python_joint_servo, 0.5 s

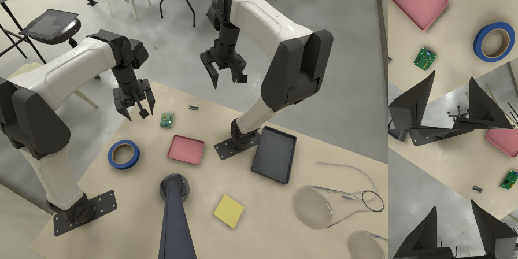R joints -3 -11 104 85 89 -2, 242 -306 165, 4 2 -100, 1 100 2, 75. L joints 48 29 71 83 90 46, 274 15 110, -3 4 -100, 5 100 4, 75. Camera -102 -26 626, 42 -19 -89, -41 -91 0
right.servo_j([-0.045, -0.195, 1.819, 1.481, 1.551, -0.033])
right.gripper.move(0.075)
left.servo_j([0.841, 0.502, 1.243, 1.450, 1.576, 0.795])
left.gripper.move(0.075)

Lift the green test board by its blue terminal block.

left.servo_j([0.913, 0.432, 1.381, 1.274, 1.657, 0.770])
left.gripper.move(0.064)
